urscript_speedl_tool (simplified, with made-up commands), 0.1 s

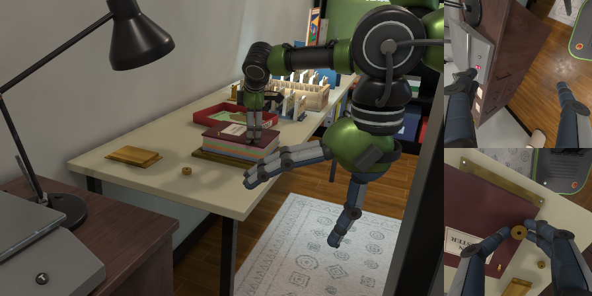R 98 397 1039, 1 100 -1, 7 -1 -100, 22, tips 0 -20 146, 12 18 146, -12 19 147. L 109 273 448, -59 81 6, 81 59 -6, 126, tips 0 75 145, 12 -74 147, -12 -74 147. Base. Camera 1286, 1 39 92, 100 -3 0

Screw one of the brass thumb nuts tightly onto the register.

right: speedl(in_tool([-0.003, 0.003, 0.006, -0.01, 0.03, -1.39]), a=5)
right: rq_move(218)
right: set_thumb([0.000, 0.033, -0.021])
right: set_index([0.000, -0.026, -0.019])
right: set_middle([0.000, -0.031, -0.010])
left: speedl(in_tool([0.000, 0.000, 0.000, 0.00, 0.00, 0.00]), a=5)
left: rq_move(0)
left: set_thumb([0.000, 0.000, 0.000])
left: set_index([0.000, 0.000, 0.000])
left: set_middle([0.000, 0.000, 0.000])
set_base([0.000, 0.000, 0.00])
